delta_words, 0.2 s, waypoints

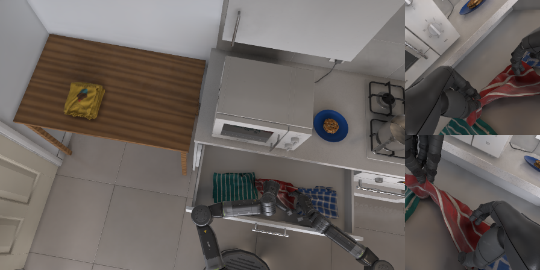R 560 1588 188, -32 95 7, 6 -5 100, 64, tips 15 7 124, 23 86 125, 6 86 125, -10 41 66, -21 39 59. L 437 1529 239, 9 100 3, -42 7 -90, 0, tips 16 -39 125, 22 -51 126, 5 -48 125, -13 -47 121, -28 -49 109. Base. Camera 2441, 5 94 34, 100 -5 0

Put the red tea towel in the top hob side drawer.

R left 8 down 8 tipaway 1 cw 5 tipleft 1 open 1t500500500i500500500m500500500r500500500l500500500 L right 0 tipaway 0t505461478i496524488m500509494r500500500l500500500 B500500500
